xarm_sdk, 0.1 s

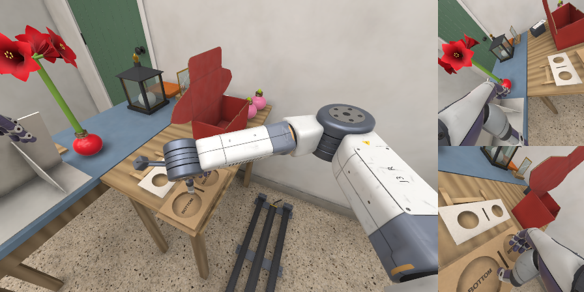R 473 47 868, -2 -3 -100, 100 -9 -2, 52, tips 22 15 124, 21 87 125, 4 78 125, -13 81 122, -27 83 109. L 412 412 1062, 0 0 -100, -100 0 0, 96, tips 15 12 123, 21 -106 124, 4 -106 125, -13 -107 122, -28 -104 102. Base. Head -4 40. Camera 135 -5 1297, 77 -5 -64, -6 -100 0
right.set_servo_cartesian([473.4, 47.2, 867.7, -179.0, 2.0, 84.6])
right.set_gripper_position(460)
right.move_thumb(21.9, 15.4, 124.3)
right.move_index(21.0, 86.9, 125.4)
right.move_middle(4.1, 77.8, 125.3)
right.move_ring(-12.6, 80.7, 121.8)
right.move_little(-27.2, 82.7, 108.9)
left.set_servo_cartesian([412.2, 412.4, 1061.9, 180.0, 0.0, -90.0])
left.set_gripper_position(850)
left.move_thumb(15.0, 12.0, 123.1)
left.move_index(21.1, -105.6, 124.2)
left.move_middle(4.0, -106.2, 125.3)
left.move_ring(-12.6, -106.9, 121.5)
left.move_little(-28.2, -104.4, 102.2)
base.move(0.0, 0.0, 0.0)
head.move(-3.6, 40.0)

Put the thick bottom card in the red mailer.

right.set_servo_cartesian([473.9, 46.5, 845.1, -179.0, 2.0, 84.6])
right.set_gripper_position(462)
right.move_thumb(21.8, 15.3, 124.3)
right.move_index(20.9, 87.2, 125.0)
right.move_middle(4.0, 78.4, 125.3)
right.move_ring(-12.5, 80.7, 121.5)
right.move_little(-27.0, 82.6, 109.0)
left.set_servo_cartesian([412.4, 412.4, 1062.0, 180.0, 0.0, -90.0])
base.move(-0.1, 0.1, 0.0)
head.move(-3.5, 39.8)
